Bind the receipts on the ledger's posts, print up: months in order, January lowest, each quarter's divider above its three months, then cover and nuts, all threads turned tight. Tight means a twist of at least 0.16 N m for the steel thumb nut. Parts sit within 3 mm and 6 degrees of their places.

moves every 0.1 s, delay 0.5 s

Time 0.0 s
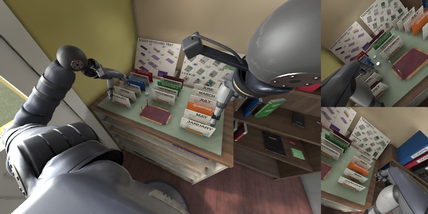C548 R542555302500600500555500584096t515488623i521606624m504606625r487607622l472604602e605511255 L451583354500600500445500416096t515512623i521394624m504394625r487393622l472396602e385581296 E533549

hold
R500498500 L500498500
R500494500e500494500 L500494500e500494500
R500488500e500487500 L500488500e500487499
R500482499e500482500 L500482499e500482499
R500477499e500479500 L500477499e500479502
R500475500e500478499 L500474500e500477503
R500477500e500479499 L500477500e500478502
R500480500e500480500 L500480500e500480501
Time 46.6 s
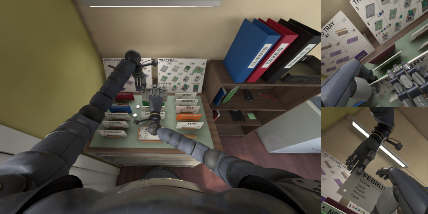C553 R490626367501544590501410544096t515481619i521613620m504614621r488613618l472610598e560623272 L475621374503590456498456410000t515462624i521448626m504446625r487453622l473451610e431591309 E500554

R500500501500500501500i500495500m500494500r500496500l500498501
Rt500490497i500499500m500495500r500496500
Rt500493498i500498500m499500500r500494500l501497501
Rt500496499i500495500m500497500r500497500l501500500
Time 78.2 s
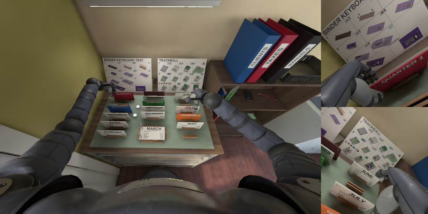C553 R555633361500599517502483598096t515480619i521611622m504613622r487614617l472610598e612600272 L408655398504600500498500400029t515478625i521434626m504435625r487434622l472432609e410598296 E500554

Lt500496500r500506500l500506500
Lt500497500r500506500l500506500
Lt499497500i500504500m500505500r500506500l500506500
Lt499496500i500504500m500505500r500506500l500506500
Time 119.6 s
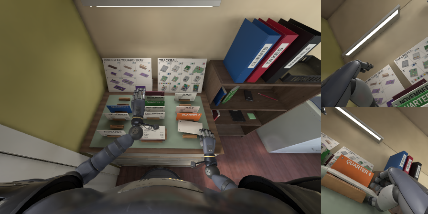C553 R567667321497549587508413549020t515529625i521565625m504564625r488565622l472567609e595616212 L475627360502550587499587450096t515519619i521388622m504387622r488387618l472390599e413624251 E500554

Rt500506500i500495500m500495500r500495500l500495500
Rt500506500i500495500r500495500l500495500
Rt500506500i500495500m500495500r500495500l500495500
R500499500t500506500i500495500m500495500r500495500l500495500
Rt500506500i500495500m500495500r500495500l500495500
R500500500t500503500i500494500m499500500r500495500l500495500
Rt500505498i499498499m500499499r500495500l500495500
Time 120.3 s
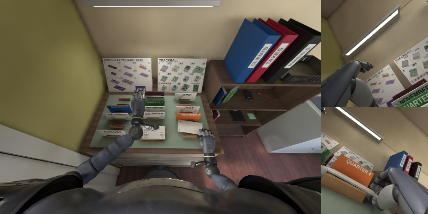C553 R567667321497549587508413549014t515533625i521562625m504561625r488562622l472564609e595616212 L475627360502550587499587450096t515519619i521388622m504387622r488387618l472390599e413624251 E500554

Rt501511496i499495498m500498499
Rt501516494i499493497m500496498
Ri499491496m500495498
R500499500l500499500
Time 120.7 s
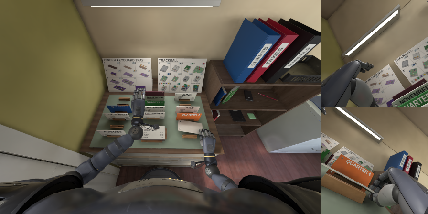C553 R567667321497549587509413549003t515538625i521557626m504556626r488556622l472558609e595616212 L475627360502550587499587450096t515519619i521388622m504387622r488387618l472390599e413624251 E500554

R500498500e497500496
R500496499
R500493499
R500489499
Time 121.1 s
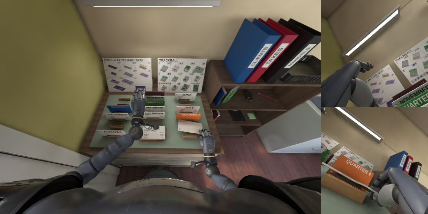C553 R567667321497549587508413549001t515541624i521556626m504557625r488551622l472553609e595616212 L475627360502550587499587450096t515519619i521388622m504387622r488387618l472390599e413624251 E500554

R500486499
R500485498
R500485499
R500491499
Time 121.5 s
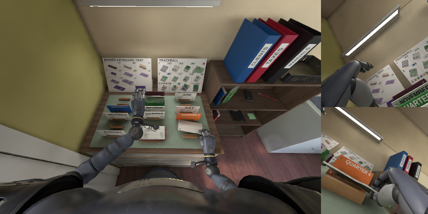C553 R567666321497549587509413549000t515541624i520556625m504556625r488551622l472552609e594616211 L475627360502550587499587450096t515519619i521388622m504387622r488387618l472390599e413624251 E500554

R500497500
hold
hold
R501492497
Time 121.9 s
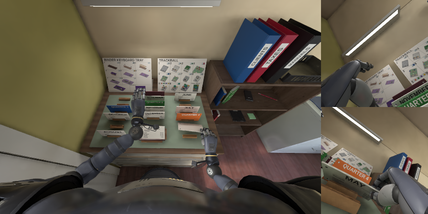C553 R567660321497549587508413549000t514542624i520556625m504556625r488551622l472552609e596614208 L475627360502550587499587450096t515519619i521388622m504387622r488387618l472390599e413624251 E500554

R503483492
R505471486e508483480
R507461484499500500500e509477474
R507456493495500500500
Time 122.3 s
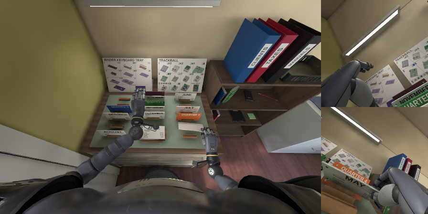C553 R567658320497549587508413549000t514542624i520556625m504556625r488551622l472552609e597613207 L475627360502550587499587450096t515519619i521388622m504387622r488387618l472390599e413624251 E500554

R506456504491501500500
R504469510490501500500
R502484512491500500500
R501490513493500500500e472515496
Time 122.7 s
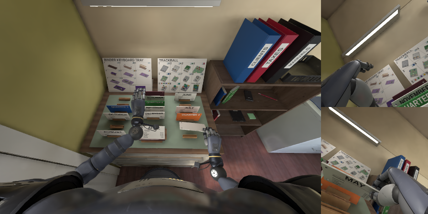C553 R569651317497549587509413549000t514542624i520556625m504556625r488551622l472552609e599608202 L475627360502550587499587450096t515519619i521388622m504387622r488387618l472390599e413624251 E500554

R500486513495500500500e493509507
R499486514495500500500t501512496i500491497m501494497e526498519
R498488519491500501500e556489539
R497488525486500501500e567483558
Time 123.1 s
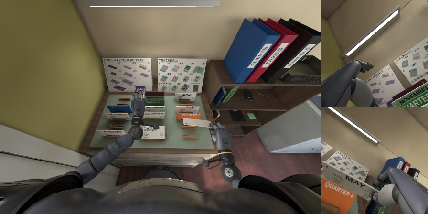C553 R571634317498559581509420559000t514542624i520556625m504556625r488551622l472552609e596603192 L475627360502550587499587450096t515519619i521388622m504387622r488387618l472390599e413624251 E500554

R494488528483500500500
R489489530482500500500
R484490530481500500500
R480492530481500500500
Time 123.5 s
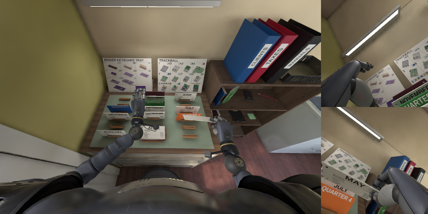C553 R572629323497566575509426566000t514542624i521556625m504556625r488551622l472552609e596606195 L475627360502550587499587450096t515519619i521388622m504387622r488387618l472390599e414624252 E500554

R477494530482500501500
R474495531482500501500
R472496532481499501500
R471496532481499501500
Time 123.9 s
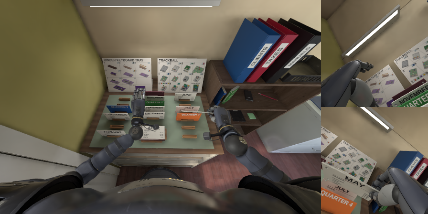C553 R568624334497582558510443581000t515542624i521556626m504556625r488551622l472552609e618600223 L475627360501550587499587450096t515519619i521388622m504387622r488387618l472390599e413624251 E500554

R471496530481500501500
R471496528482500502500
R471497526482499503500
R471499524482499504500
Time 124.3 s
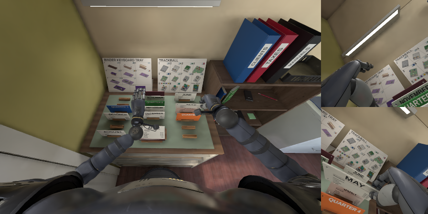C553 R559622347497595533510468594000t515542624i521556626m504556625r488551622l472552609e615605253 L475627360501550587499587450096t515519619i521388622m504387622r488387618l472390599e413624251 E500554

R471500522482499504500 L502500500
R471501520482499504500 L507499500
R471501518483499505500 L516497499
R472502517483499506500 L530495498
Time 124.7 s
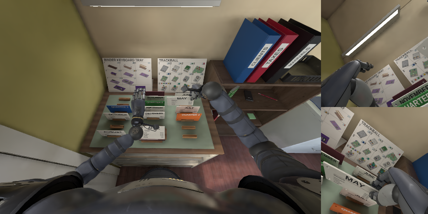C553 R546621359495600504509497600000t515542624i521556626m504556625r488551622l472552609e599606279 L475627360501550587499587450096t515519619i521388622m504387622r488387618l472390599e413624251 E500554

R475503515484499505500e474476525 L541493497
R482502511489499504500e484478519 L547491497
R490501507494500503500e491485511 L546493500
R496501502497500501500 L539500509
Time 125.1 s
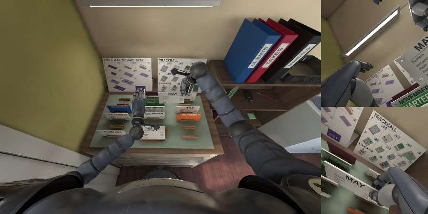C553 R533621367489596475507526596000t515542624i521556626m504556625r488551622l472552609e582601297 L476627360502550587499587450096t515519619i521388622m504387622r488387618l472390599e414624252 E500554

L528507518
Rt502511496i499490496m500494497 L514509519
L504508514
L499504507
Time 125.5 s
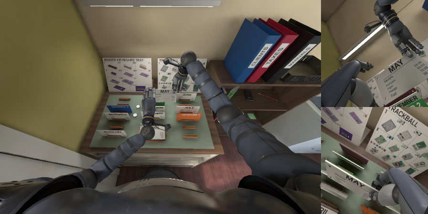C553 R522622373483587453502548588000t515542624i521556626m504556625r488551622l472552609e570591308 L492624359502550587499587450096t515519619i521388622m504387622r488387618l472390599e428627254 E500554

hold
hold
hold
hold
